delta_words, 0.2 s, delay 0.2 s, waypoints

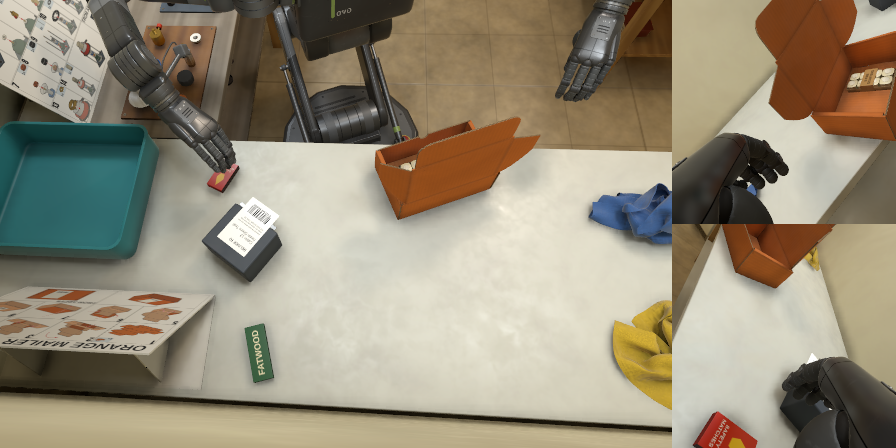R -308 837 515, -4 98 -18, 88 -5 -47, 88, tips 15 -5 124, 21 99 125, 4 98 125, -13 99 121, -28 99 105. L 443 775 630, -3 100 -8, 36 9 93, 66, tips 15 -6 124, 21 -87 125, 4 -87 125, -12 -88 122, -28 -90 109. Base. Camera 1709, -4 93 38, 100 4 0

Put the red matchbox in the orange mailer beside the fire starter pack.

R down 46 away 1 close 10t500505500i500495500m500495500r500494500l500496502 L right 0 tipaway 0 open 1t500500500i500501500m500501500r500500500l500500500 B500500500
